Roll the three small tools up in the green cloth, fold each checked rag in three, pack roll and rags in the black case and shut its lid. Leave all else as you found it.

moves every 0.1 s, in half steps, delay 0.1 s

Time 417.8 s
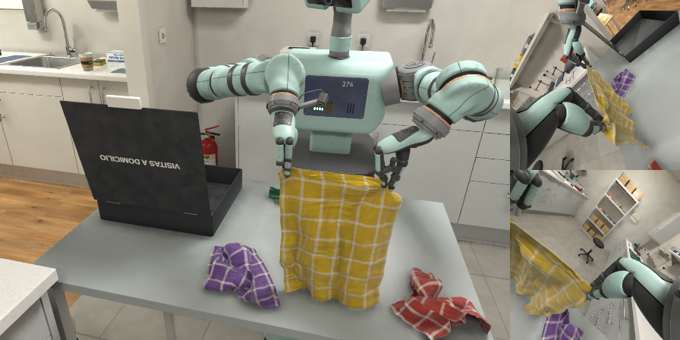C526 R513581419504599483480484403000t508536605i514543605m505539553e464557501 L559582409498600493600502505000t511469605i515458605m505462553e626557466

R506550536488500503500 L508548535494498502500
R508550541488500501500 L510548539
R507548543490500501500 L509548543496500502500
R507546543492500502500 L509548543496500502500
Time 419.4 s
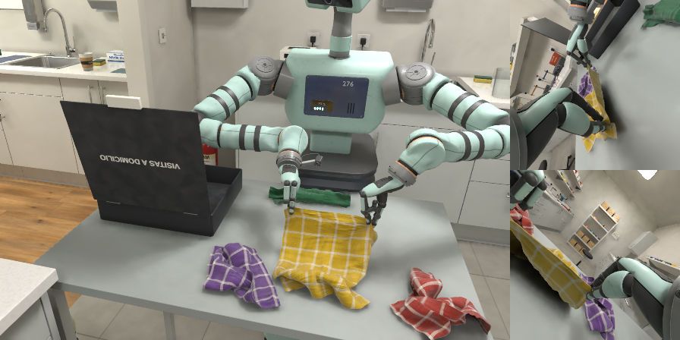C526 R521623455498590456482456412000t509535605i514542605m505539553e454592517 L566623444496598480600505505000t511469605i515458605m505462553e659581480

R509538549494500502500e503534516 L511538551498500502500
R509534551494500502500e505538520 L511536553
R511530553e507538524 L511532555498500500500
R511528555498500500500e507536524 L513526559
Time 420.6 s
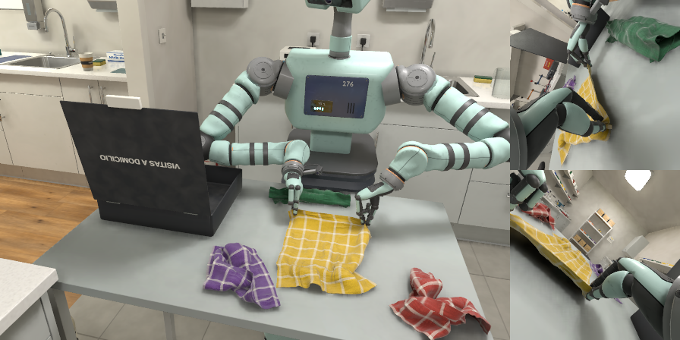C526 R526638479497586450482450415000t509535605i514542605m505539553e457610529 L572638468495597477600506505000t511469605i515458605m505462553e668592491

L500496504
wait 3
R498494500502500500500 L500494502
R498490496506500498500 L500490500502500500500
R498486494512500497500 L498486498506500498500
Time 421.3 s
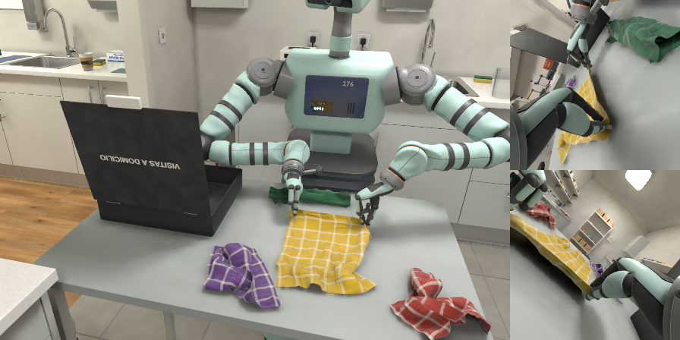C526 R526638479497587451482451415000t509535605i514542605m505539553e457609528 L571638468495597478600506505000t511469605i515458605m505462553e668591491

R498484492516500497500 L498484498508500498500
R497480490520500495500e495480482 L498482494508500498500
R497478488522500495500e495476480 L498480492510500499500
R497478488524500495500e497478482 L499478490512500497500
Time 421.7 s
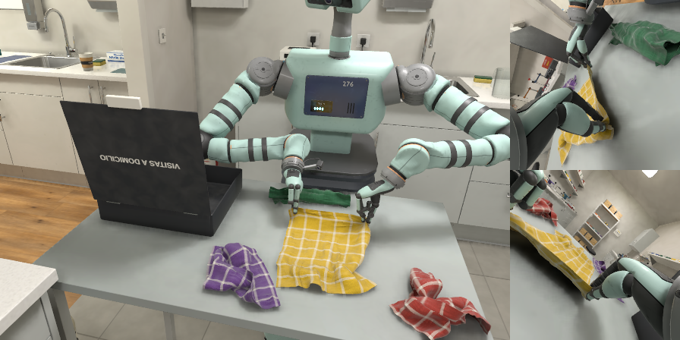C526 R525635477499593463481464409000t509535605i514542605m505539553e456606525 L571635466497599484600504505000t511469605i515458605m505462553e667587488

R497478486524500495500 L497480488512500497500
R497482486524500493500 L497484488514500497500
R495486486524500493500 L497486488516500497500
R495486486524500495500 L497488486516500497500
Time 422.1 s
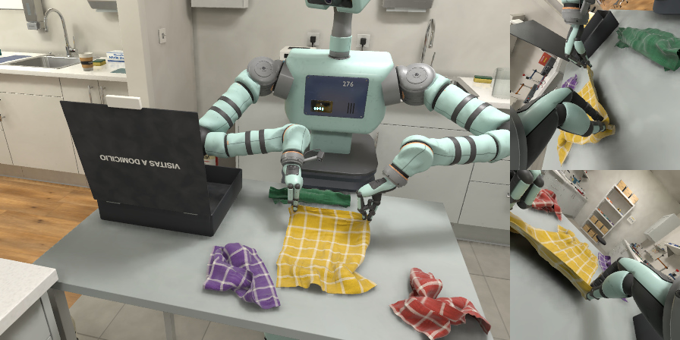C526 R525631474504598482480483404000t509536605i514542605m505539553e456601521 L571632463499600494600501506000t511469605i515458605m505462553e664583484

R495486484524500495500 L497488486514500497500
R497486484524500495500 L497488486514500497500
R497486484524500495500 L497488486516500497500
R495488484524500493500 L497488486516500497500
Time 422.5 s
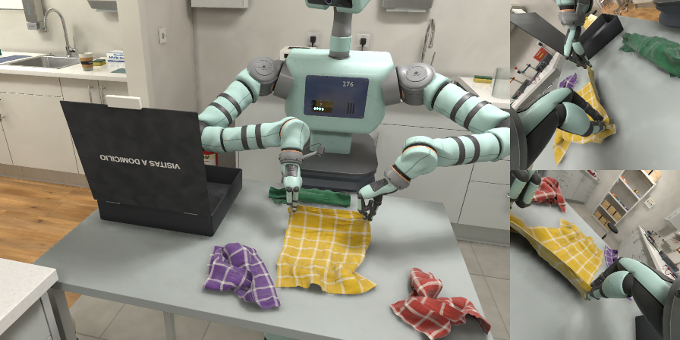C526 R524629470507600501479502402000t509536605i514542605m505539553e456596517 L570630460501600507600498506000t511469605i515458605m505462553e660581481

R495490484524500493500 L497490484516500495500
R495492482524500495500 L497492482520500495500
R495494482524500495500 L495496482524500495500
R495496482524500493500 L495496480524500493500
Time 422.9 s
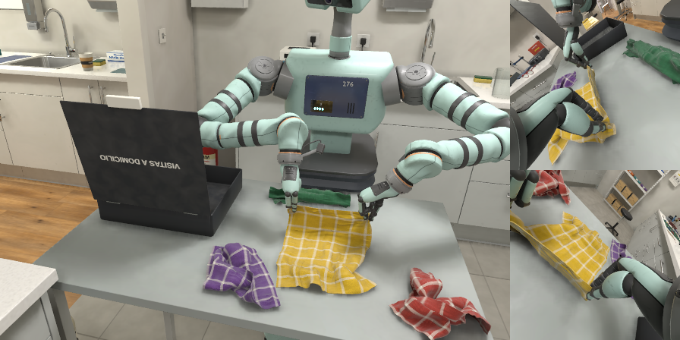C526 R523628466511597520480522405000t509536605i514542605m505539553e457591513 L569628456504597522600495505000t511469605i515458605m505462553e655580477

R493496480524500493500 L495496480522500493500
R493496480522500495500 L495496480522500495500
R495496482522500495500 L497496482522500495500
R497498484520500495500 L497498486520500495500
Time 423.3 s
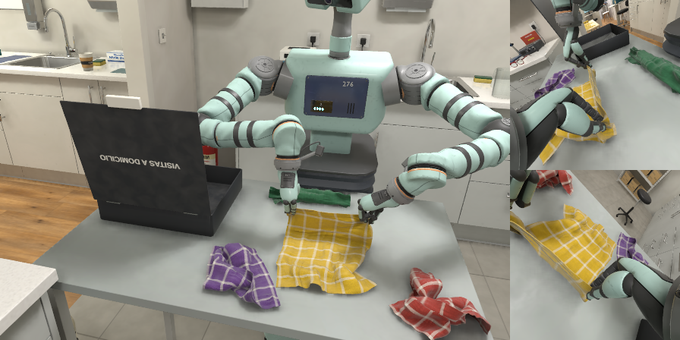C526 R522627462515591538481541411000t508536605i514542605m505539553e460588509 L568628452508591540599490503000t511469605i515458605m505462553e647580473

R497498486516500497500 L497498488516500495500
R496496492512500499500 L499498490512500497500
R498496496508500498500 L498496494508500498500
R498496498
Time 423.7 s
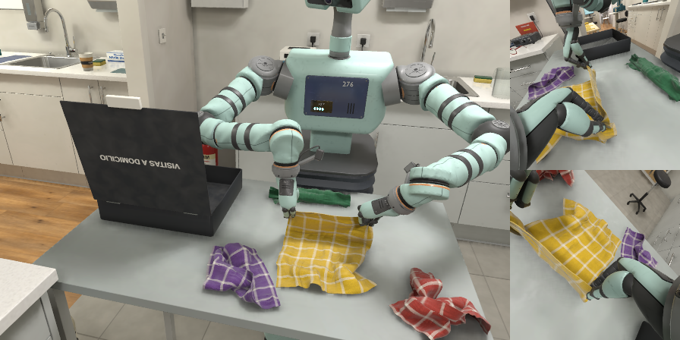C526 R522627459517585549482552416000t508536605i514542605m505539553e462586507 L567628449511585551599487502000t511469605i515458605m505462553e641580471

hold
R500496504500500500500 L502498502500500500500
L502498502
hold
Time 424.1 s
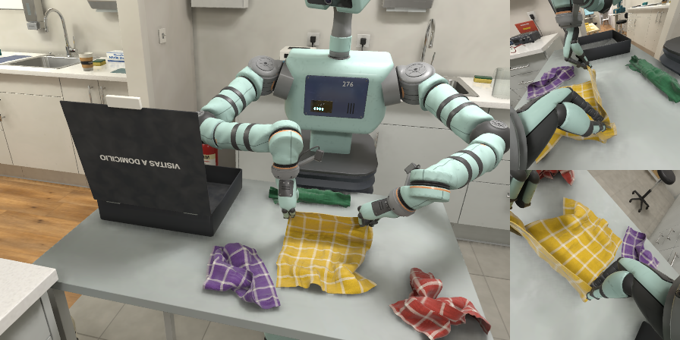C526 R522627459518585550483553417000t508536605i514542605m505539553e462586507 L567628449511585552599487501000t511469605i515458605m505462553e641580471

hold
Le494524504
Le489550511
Le483562517
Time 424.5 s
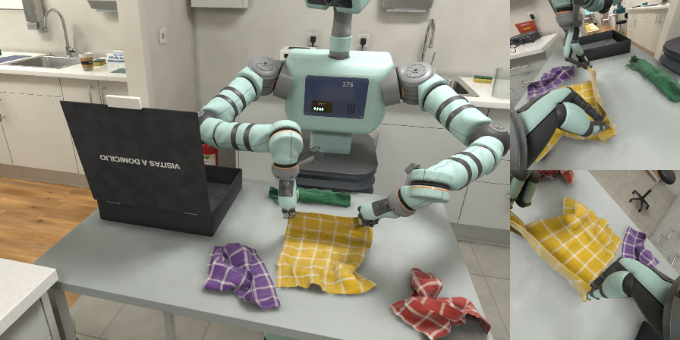C526 R522627459518585550483553417000t508536605i514542605m505539553e462586507 L567628449511585552599487501000t511469605i515458605m505462553e641585473

Le475562519
R500498502 Le471560518
Le465556518
Le459552520
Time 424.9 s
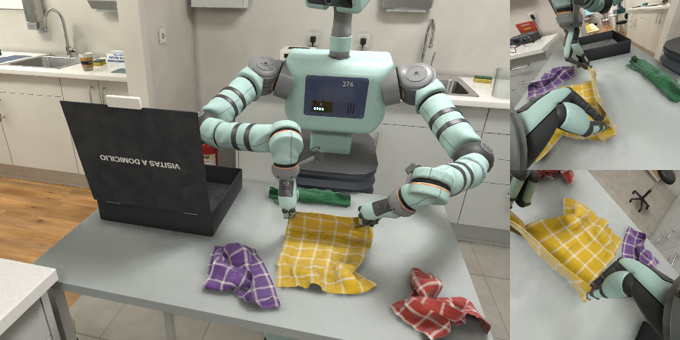C526 R522627459518585550483553417000t508536605i514542605m505539553e462586507 L567628449510585552599487502000t511469605i515458605m505462553e635599477

R498498500502500500500 L500498500500500498500e465532512
R498500496504500498500 L498500498502498498500
R497502490506500498500 L498502492502498496500
R497502486508500498500 L499502488504498496500
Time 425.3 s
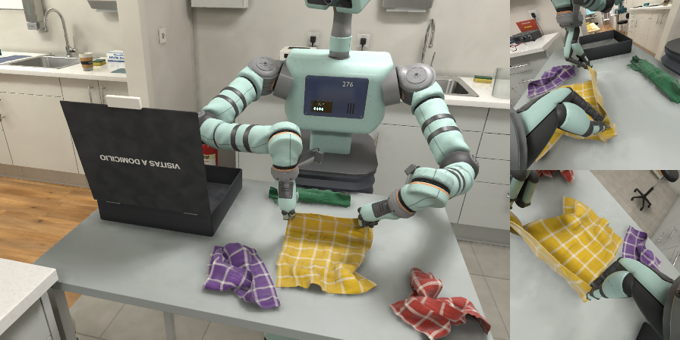C526 R522628458518583553483555418000t508536605i514542605m505539553e463586506 L567628448511584553599485503000t511469605i515458605m505462553e630603478

R495504484510500499500 L497504484506496496500
R493508480512500497500 L495506478506494494500
R493510478514500497500 L495508478506494494500
R495508478514500497500 L495508478506496494500
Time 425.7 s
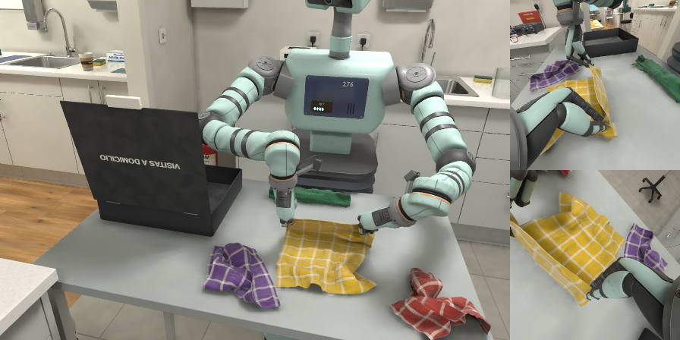C526 R520630453520577561484564424000t508536605i514542605m505539553e468586503 L566630443512580558598482506000t511469605i515458605m505462553e626600476

R495510478512500497500 L495510480506496492500
R495512480512500499500 L497512482506494492500
R495514482510500499500 L497514482506494494500
R497514484510500499500 L497514482506494494500
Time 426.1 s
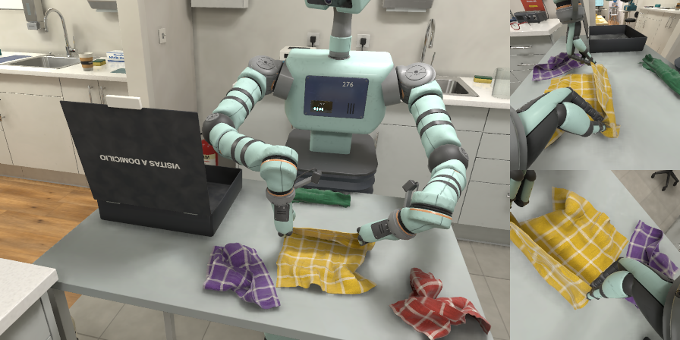C526 R520633448521570568486571431000t508536605i514542605m505539553e475586499 L565633438513576564597476508000t511469605i515458605m505462553e618595473

R495516484510500499500 L495514484504494494500
R495518486508500498500 L497516486504496494500
R497516490504500498500 L499516490
R498514496502500500500 L500514496500500498500
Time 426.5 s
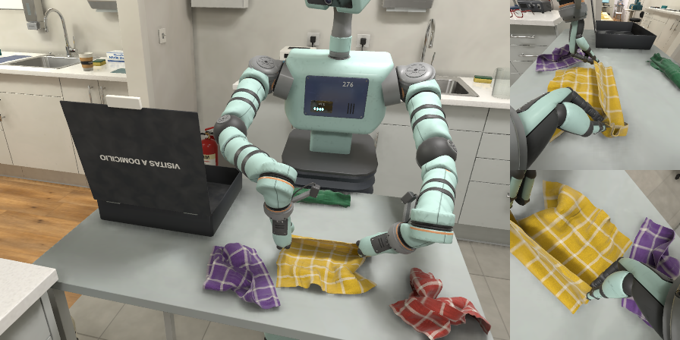C526 R519637444523565573487576436000t508536605i514542605m505539553e483586497 L564638434514572568596473510000t511469605i515458605m505462553e608589472

R498510498 L502508502500500498500
R498506498 L504504506e468474498
Le482486501
R500498504500500500500
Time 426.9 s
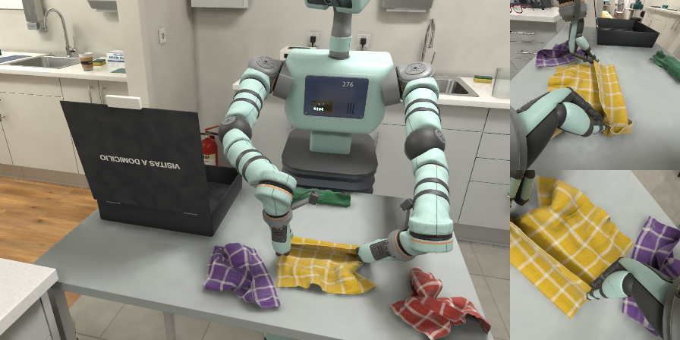C526 R519639443522564573487576437000t508536605i514542605m505539553e485586496 L564640433514572568595472510000t511469605i515458605m505462553e601584471

hold
hold
L502496506498500500500
L500496506496500500500t503486495i501511495m500500501
L500494506494500502500t502495498i499501499m500501505
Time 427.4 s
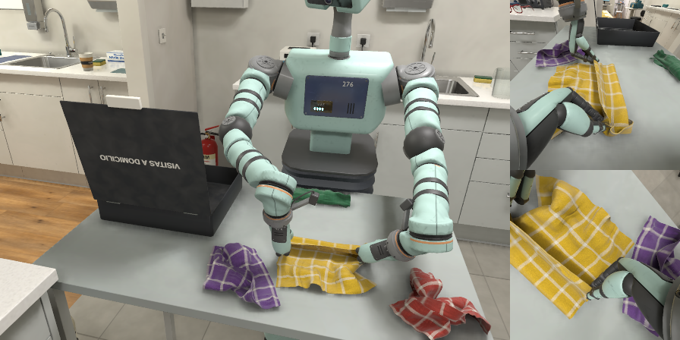C526 R519640443522564573487576437000t508536605i514542605m505539553e485586496 L564640433514573567595472510000t511469605i515458605m505462553e602584471

L504494506492500504500t503504499i499491500m500501507
L504490504490500503500t503507500i499489500m500499506
L502486502488500503500t502508500i499489500m500500505
L500482500486500505500t500504500i499494500
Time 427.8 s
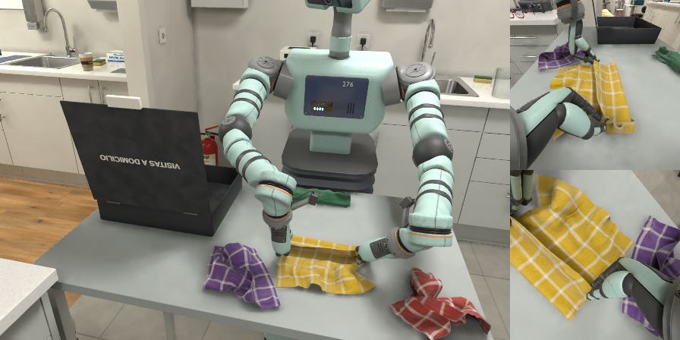C526 R518640443522564573487576437000t508536605i514542605m505539553e485586496 L564639432513578562596474512004t513473604i513449605m505463560e611592472

L500478498484502505500i500498500
L498474498482504507500i500501500
L500470500480504507500
L504468508479506509500
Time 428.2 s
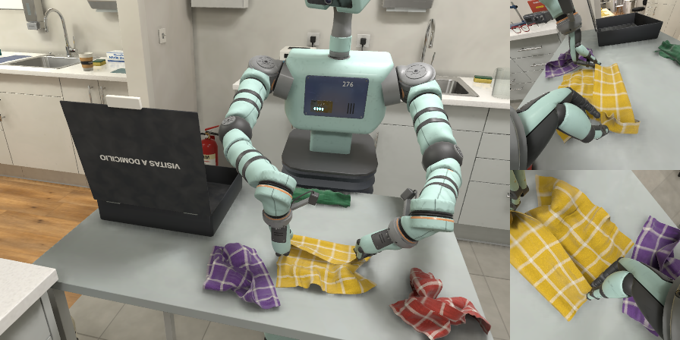C526 R518640443522564573487576437000t508536605i514542605m505539553e485586496 L564635431511586550597480513008t513475604i513446605m505463562e619596474

L505464516479508509500
L507468524477508509500
L510474533475508509500
L510478537477508509500
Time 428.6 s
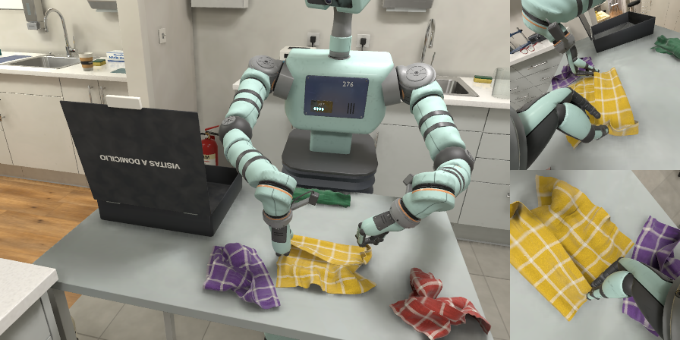C526 R518640443522564573487576437000t508536605i514542605m505539553e485586496 L565629434508594533599488510008t513475604i513447605m505463562e629601477

L510484535480508507500
L508492529484506507500
L505496522488506505500
L501496512
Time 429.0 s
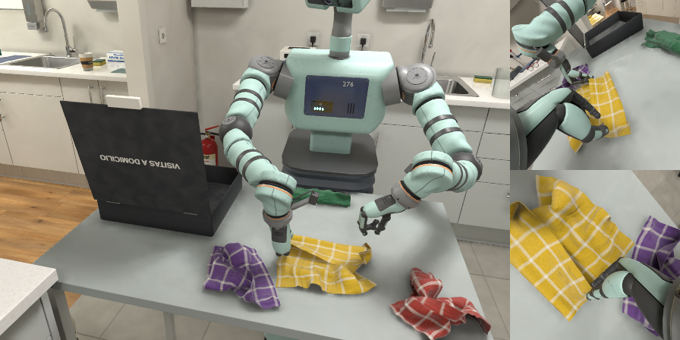C526 R519639444522564573487576437000t508536605i514542605m505539553e485586496 L567627440504598518600495506008t513475604i513447605m505463562e636606482

hold
hold
hold
hold
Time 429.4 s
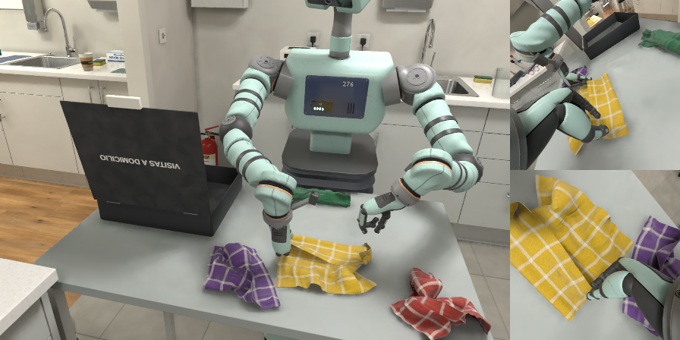C526 R519640443522564573487576437000t508536605i514542605m505539553e485586496 L567627441503598517600496505008t513475604i513447605m505463562e636606482

L502500504498500500500t500502500i500497500
L502504506496502502500
L502508508494504502500
L502510508492504502500
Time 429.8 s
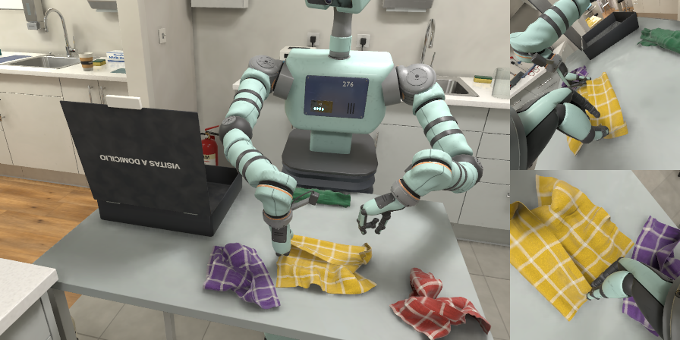C526 R519639443522564573487576437000t508536605i514542605m505539553e485586496 L567628442503599514600496504011t513477604i513444605m505463562e637608483

L503512510490504501500
L503516512488506503500
L503518512488506503500
L503518512488506503500
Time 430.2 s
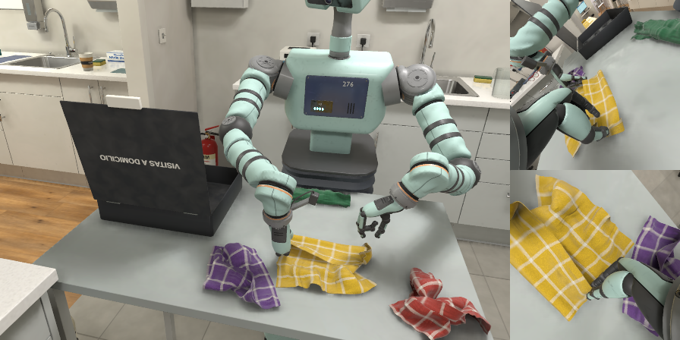C526 R518639443522564573487576437000t508536605i514542605m505539553e485586496 L568632443501600506600499500011t513477604i513444605m505463562e638612487

L503518510490506503500
L504518508494504502500
L502520506
L500520504498500500500
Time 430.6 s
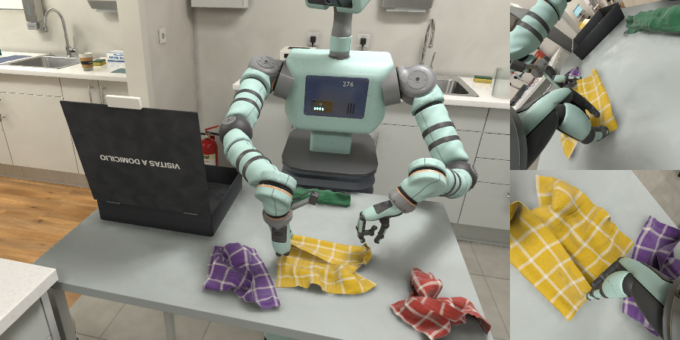C526 R519639444522564573487576437000t508536605i514542605m505539553e485586496 L568637444500600501600500497011t513477604i513444605m505463562e639616491

L502516502e489514509
L502512502
L500508502
L500506502
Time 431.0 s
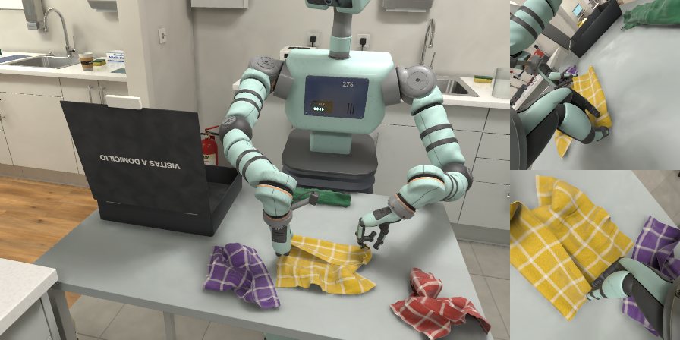C526 R519639443522564573487576437000t508536605i514542605m505539553e485586496 L569641444500600500600500497011t513477604i513444605m505463562e638618493

hold
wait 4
Lt500497500i500502500
L502496502t500495500i500504500
Lt500495500i500504500
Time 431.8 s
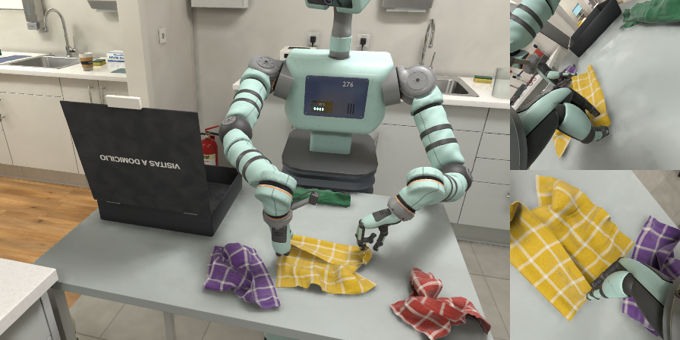C526 R518640443522564573487576437000t508536605i514542605m505539553e485586496 L569641444500600500600500497008t513475604i513445605m505463562e638618493

L502498502t500496500i500505500
Lt500496500i500505500
Lt500496500i500505500
L500496502t500496500i501505500
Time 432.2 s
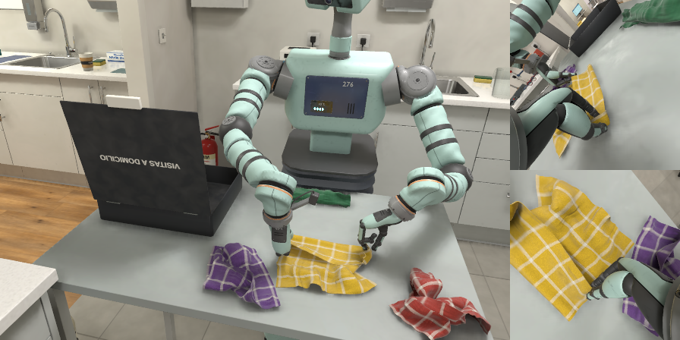C526 R519639443522564573487576437000t508536605i514542605m505539553e485586496 L569641444500600500600500497000t513470604i513451606m505463562e638618493

Lt500496500i501505500
Lt500496500i501505500
Lt500495500i501506499
Lt500494500i501506498
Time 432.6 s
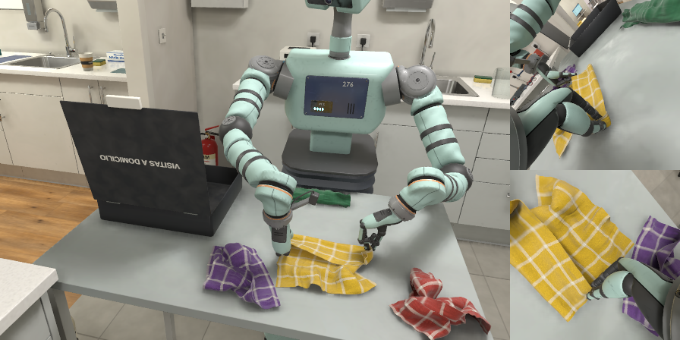C526 R518639443522564573487576437000t508536605i514542605m505539553e485586496 L569641444500600500600500497000t513467605i514455606m505463562e638618493

Lt500493499i501507498
Lt500494498i500506498
Lt501491496i501510496m500500499
Lt501485495i502514495m500500497
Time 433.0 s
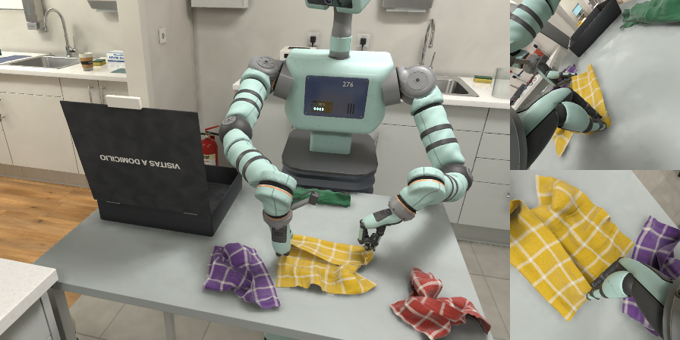C526 R518639443522564573487576437000t508536605i514542605m505539553e485586496 L569641444500600500600500497000t512468606i514457605m505463562e638618493

Lt501484494i502513495
Lt501483495i502513495m500500497
Lm500500497
hold
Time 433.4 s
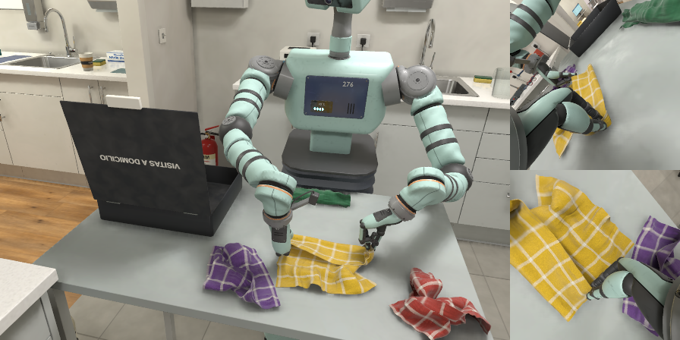C526 R519639443522564573487576437000t508536605i514542605m505539553e485586496 L569641444500600500600500497000t514467606i519458606m505463558e638618493

L502496502500502504500t500484494m500500497
L504496502502502508500t502485495
L504496502501502512500m500500498
L506494500501502518500m500500498
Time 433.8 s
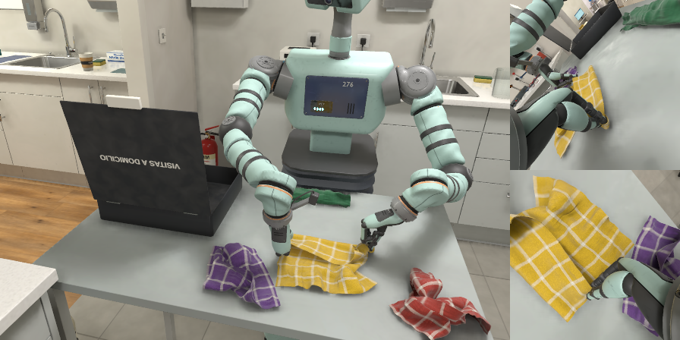C526 R518640443522564573487576437000t508536605i514542605m505539553e485586496 L569641444494600501600506496000t508458603i519465603m505463555e639619495

L508494500501504522500m500500498
L508494500501504524500m500500498
L508494500501504524500m500500498
L508494500501504524500
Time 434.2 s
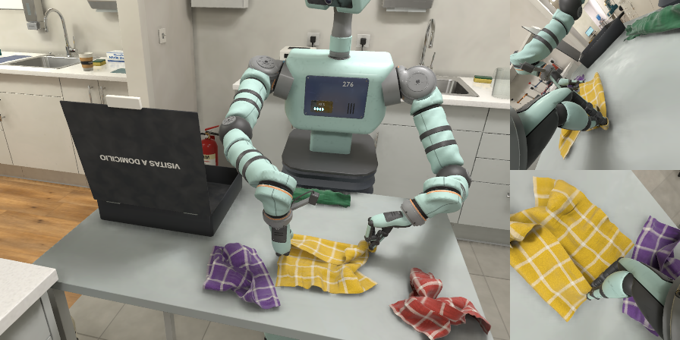C526 R519639443522564573487576437000t508536605i514542605m505539553e485586496 L571640444476597502597524493000t509457603i519465603m505462554e640622499

L508496500503504524500
L508498500502504526500
L508498500502506526500
L508500500503504524500
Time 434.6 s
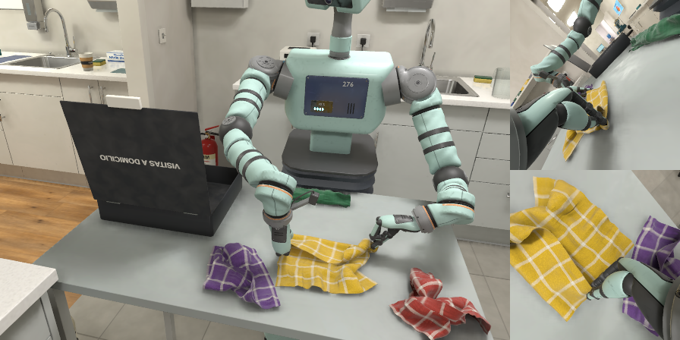C526 R519639443522564573487576437000t508536605i514542605m505539553e485586496 L572640444458590505590543490000t509457603i519465603m505462554e640624502

L506502500503504524500
L506502500503504524500
L508502500503504524500
L506502500505504524500
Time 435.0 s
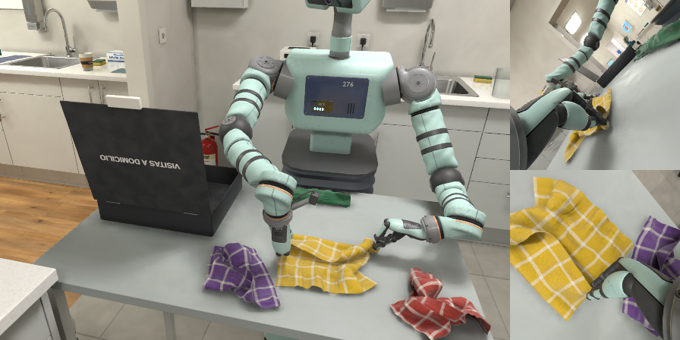C526 R519639443522564573487576437000t508536605i514542605m505539553e485586496 L573641443441581508580559489000t509457603i519465603m505462554e638626503

L506502500503504520500
L504502502501502516500
L502500502501502512500
L502498502502502508500
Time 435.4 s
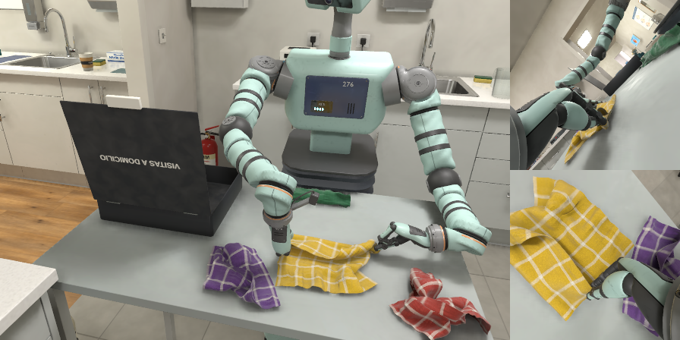C526 R519639443522564573487576437000t508536605i514542605m505539553e485586496 L574641443431572511571570488000t509457603i519465603m505462554e637627503

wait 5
L498496502
hold
hold
hold
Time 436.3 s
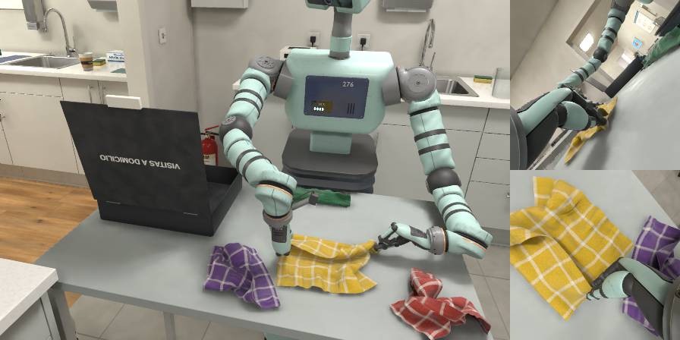C526 R519639443522564573487576437000t508536605i514542605m505539553e485586496 L574641443430571512570571488000t509457603i519465603m505462554e636626503

L500492504t505497499i498503498m500501500
Lt504507501i496494501m500502503
L500492502t504517502i495483503m500502507
L500492500t506520502i496479503m500501504
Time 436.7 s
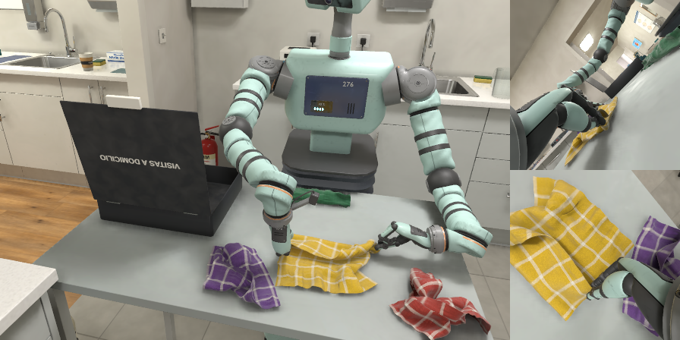C526 R519639444522564573487576437000t508536605i514542605m505539553e485586496 L574640443430571512570571488000t506459602i516464602m505463557e637626503

L502490500500500498500t507522503i495476503m500500502
L506484502499494490500t509520502i495478502m500500503
L506478502497488482500t502506500i498494500e511502511
L508472502498484474500t500499500i501502500m500500502e517502511
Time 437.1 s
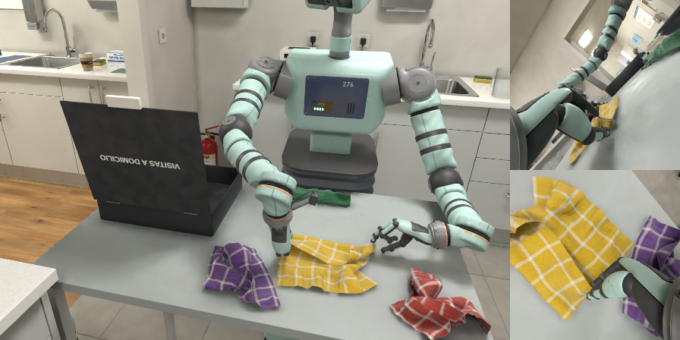C526 R519640443522564573487576437000t508536605i514542605m505539553e485586496 L575638443435576508575565491017t514481604i512439605m505464561e639627504

L508468502498480472500t499496500i501505500m500500501e524498507
L504478502499486484500
R500496502
hold
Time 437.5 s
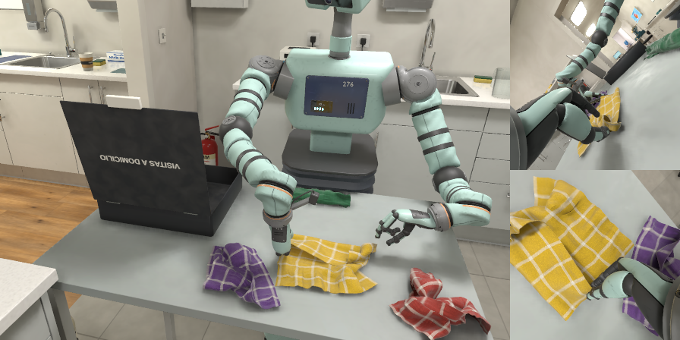C526 R519639444522564573487576437000t508536605i514542605m505539553e485586496 L577634443445584502584555498011t513478604i513444605m505464562e642626506

hold
hold
L500496504498502500500e537476486
Le574450474
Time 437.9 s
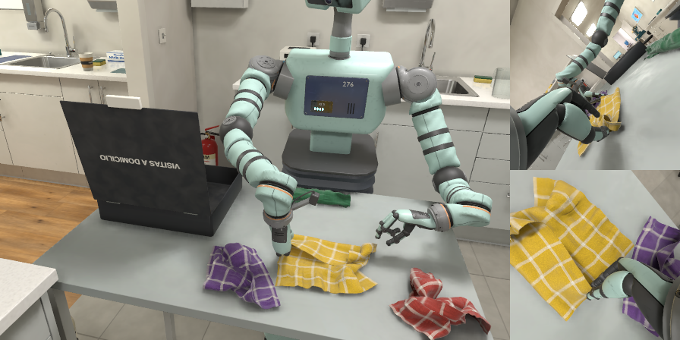C526 R519639443522564573487576437000t508536605i514542605m505539553e485586496 L576634443445584502584555497011t513477604i513444605m505464562e646624505

Le578436469
Le566430466
Le554424465
Le542422462
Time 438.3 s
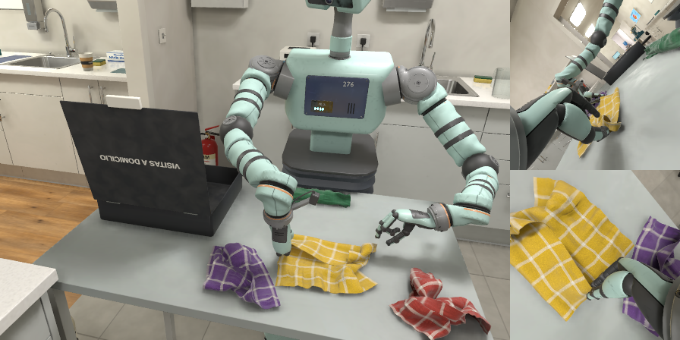C526 R519639443522564573487576437000t508536605i514542605m505539553e485586496 L577634443445584502584555497011t513477604i513444605m505464562e661609498

Le532424464
Le520428463
L498496502e510430465
Le504438468
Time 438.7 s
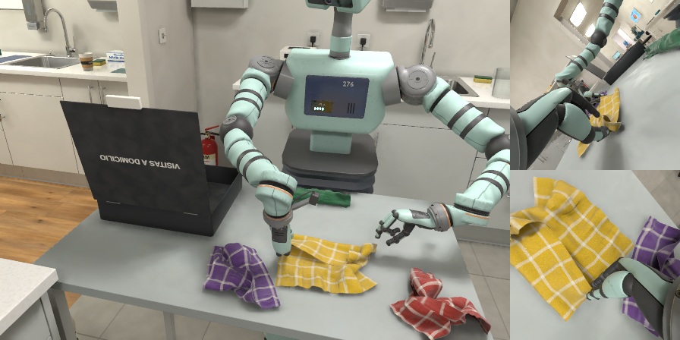C526 R519639443522564573487576437000t508536605i514542605m505539553e485586496 L577634443445584501584555497011t513477604i513444605m505464562e667592491

L500496502e499462480
Le496486492
hold
hold
